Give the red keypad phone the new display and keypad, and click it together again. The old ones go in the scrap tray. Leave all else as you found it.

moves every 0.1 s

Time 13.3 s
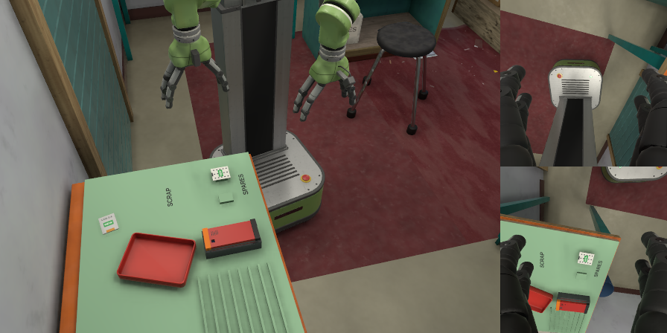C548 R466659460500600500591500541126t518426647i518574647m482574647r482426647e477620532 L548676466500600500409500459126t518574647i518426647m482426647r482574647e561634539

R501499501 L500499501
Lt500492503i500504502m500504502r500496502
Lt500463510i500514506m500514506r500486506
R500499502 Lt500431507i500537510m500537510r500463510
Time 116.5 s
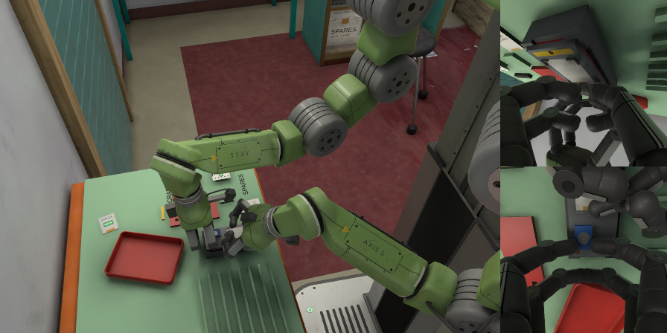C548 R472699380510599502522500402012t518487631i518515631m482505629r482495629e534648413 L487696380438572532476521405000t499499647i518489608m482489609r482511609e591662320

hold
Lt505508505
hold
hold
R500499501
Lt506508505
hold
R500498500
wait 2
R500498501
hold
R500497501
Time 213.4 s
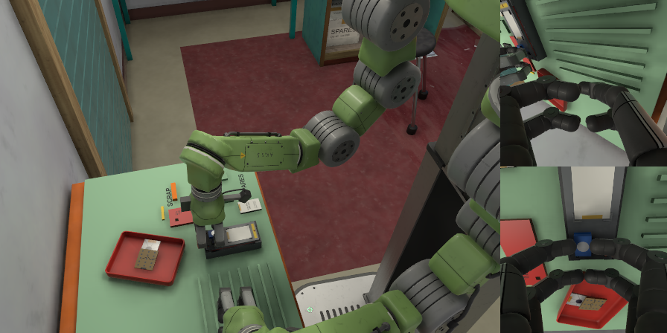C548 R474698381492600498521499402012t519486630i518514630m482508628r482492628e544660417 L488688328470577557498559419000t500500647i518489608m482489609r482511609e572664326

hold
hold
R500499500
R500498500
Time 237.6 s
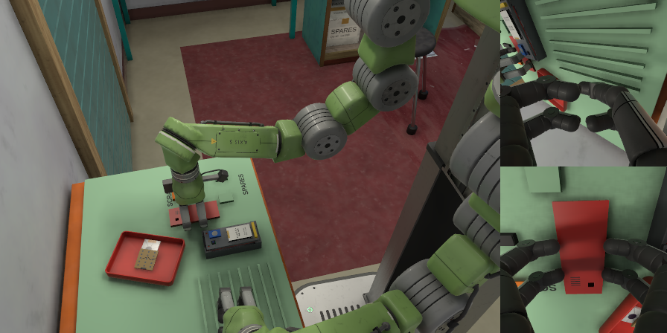C548 R464706401500600501522501402043t519469631i518528630m482528630r482470630e538657420 L488688328470577557498559419000t500500647i518489608m482489609r482511609e572664326

R503470498
R508463494
R521471483
R534485472
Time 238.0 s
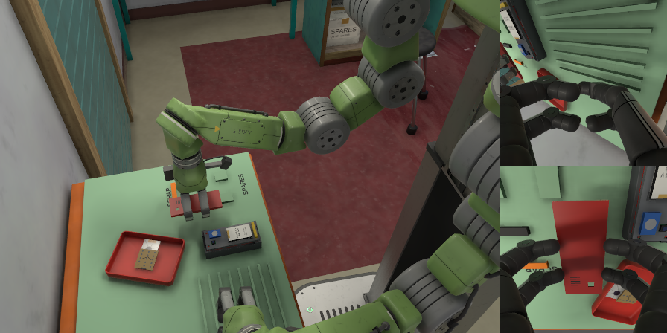C548 R467693399499600501522501402043t519469631i518528630m482528630r482470630e540652419 L488688328470577557498559419000t500500647i518489608m482489609r482511609e572664326

R540495466
R540499466500501499500
R533502473
R524504481
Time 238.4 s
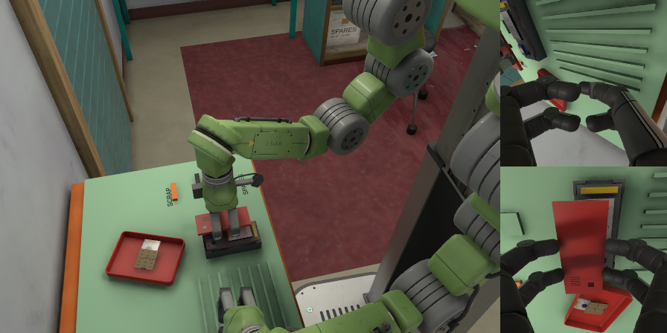C548 R484691384499600501521501402043t519469631i518528630m482528630r482470630e548653419 L488688327470577557498559419000t500500647i518489608m482489609r482511609e572664326

R513503490
R505501497
hold
Re503494502
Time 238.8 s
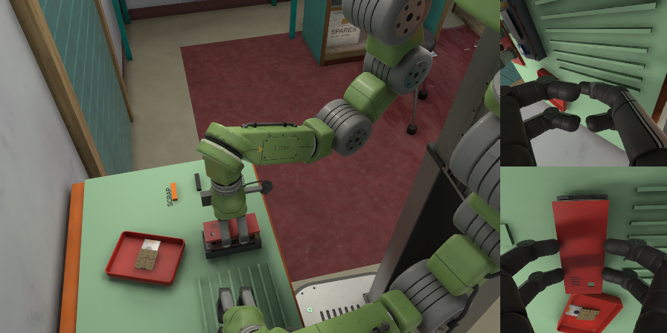C548 R488692381500600501521501402043t519469631i518528630m482528630r482470630e550654419 L488688328470577557498559419000t500500647i518489608m482489609r482511609e572664326

Re503493502
hold
hold
R499505499499500500500
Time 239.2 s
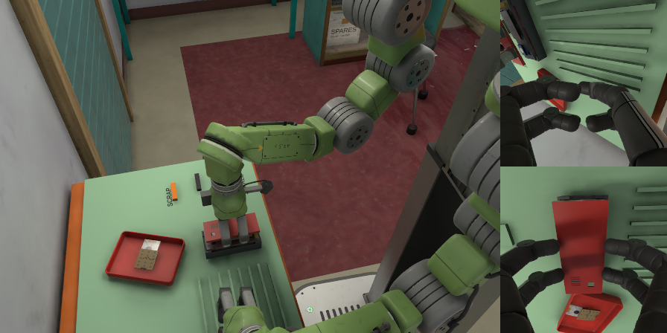C548 R488692381500600501521501402043t519469631i518528630m482528630r482470630e550653419 L488688328470577557498559419000t500500647i518489608m482489609r482511609e572664326

R498510498499500501500
R499511499
R501509500
R501506501
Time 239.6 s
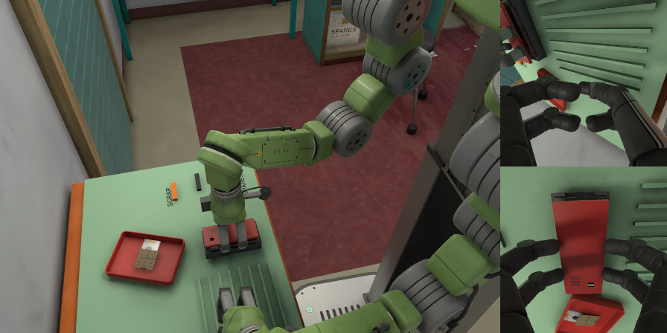C548 R487697380499600500521500402043t519469631i518528630m482528630r482470630e550656419 L488688328470577557498559419000t500500647i518489608m482489609r482511609e572664326

R501503501
R502501501
hold
R502500501
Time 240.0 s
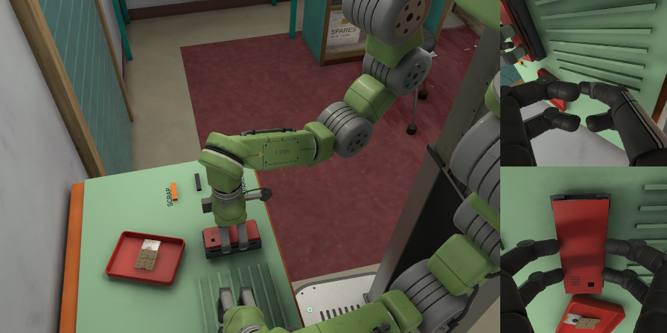C548 R487698380499600500521500402043t519469631i518528630m482528630r482470630e551656420 L488688328470577557498559419000t500500647i518489608m482489609r482511609e572664326

R502501501
R501501500
hold
hold
R500502501
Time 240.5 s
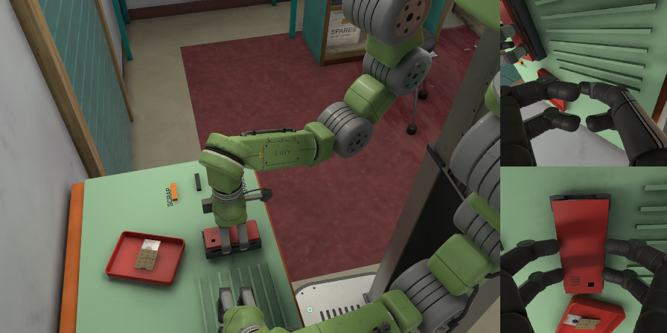C548 R487698380499600500521500402043t519469631i518528630m482528630r482470630e551657420 L488688328470577557498559419000t500500647i518489608m482489609r482511609e572664326

R500504501
R501506501
R501507501
R501509501
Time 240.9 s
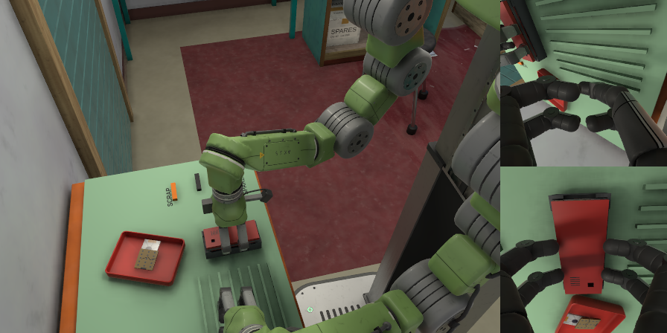C548 R487699380499600500521500402043t519468630i518527629m482527630r482469630e551657420 L489688328470577557498559419000t500500647i518489608m482489609r482511609e572664326

R501511501
R501513501
R501513501
R501513501
hold
